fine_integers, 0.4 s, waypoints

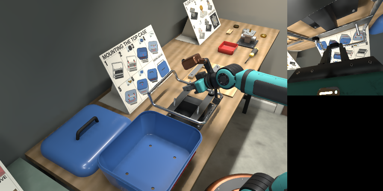R 477 -122 126, 77 -19 -60, 24 97 0, 26. Camera 164 787 786, 41 -69 -60, -86 -51 0
47689,-12222,12561,2655,22043,-1379,2571

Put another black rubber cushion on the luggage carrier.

50128,-4725,12511,1289,22190,-588,1581
